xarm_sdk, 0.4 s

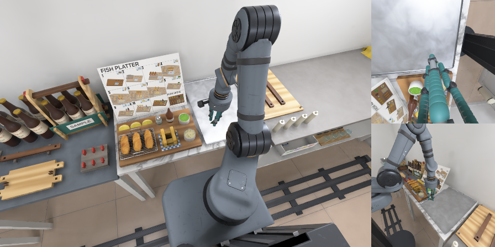R 439 -130 80, 0 0 -100, -77 -64 0, 28. Base. Camera 8 150 801, 53 -15 -84, -27 -96 0
arm.set_servo_cartesian([438.9, -130.5, 79.8, 179.9, -0.2, -50.1])
arm.set_gripper_position(189)
base.move(0.0, 0.0, 0.0)

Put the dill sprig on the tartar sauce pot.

arm.set_servo_cartesian([418.0, -22.3, 93.6, 179.6, 0.3, -50.1])
arm.set_gripper_position(161)
